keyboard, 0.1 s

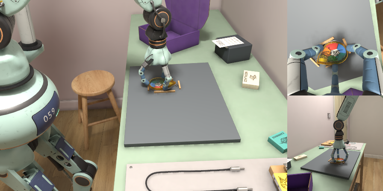R 25 532 818, -1 100 1, -52 -1 85, 68, tips 0 -43 146, 36 20 146, -36 21 145. Base. Camera 570, -3 59 81, 100 6 0

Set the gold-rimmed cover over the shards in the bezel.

> x14 thumb 0 -8 2 index 9 6 2 middle -10 7 3
